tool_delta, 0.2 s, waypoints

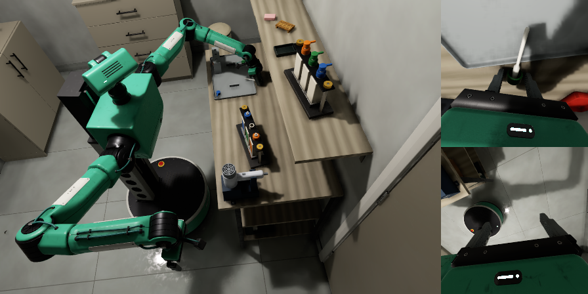R -221 919 236, 0 100 0, -11 0 -99, 110. L 118 1230 1319, 30 95 -10, 28 1 96, 46. Base. Camera 1250, -8 82 56, 99 10 0

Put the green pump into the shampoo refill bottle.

R500500500 L500500500500499500494 B500500500
